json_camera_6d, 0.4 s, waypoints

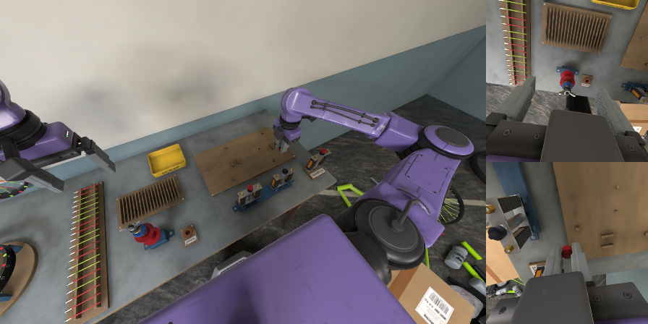R 154 -59 650, 0 57 82, -48 -72 50, 17. L -357 30 364, 0 58 81, 89 -37 26, 94. Base. Head -27 55. Camera 627, 0 -58 -82
{"right": {"position": [0.154, -0.059, 0.650], "rotation": [-0.877, 0.391, -0.277, -0.480, -0.721, 0.500], "gripper": 0.017}, "left": {"position": [-0.357, 0.030, 0.364], "rotation": [-0.452, -0.727, 0.517, 0.892, -0.369, 0.262], "gripper": 0.094}, "base": [0.000, 0.000, 0.000], "head": [-0.470, 0.953]}

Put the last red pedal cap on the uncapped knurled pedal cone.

{"right": {"position": [0.156, 0.004, 0.569], "rotation": [-0.877, 0.390, -0.281, -0.480, -0.714, 0.509], "gripper": 0.010}, "left": {"position": [-0.357, 0.030, 0.364], "rotation": [-0.452, -0.727, 0.516, 0.892, -0.369, 0.262], "gripper": 0.094}, "base": [0.000, 0.000, 0.000], "head": [-0.470, 0.953]}
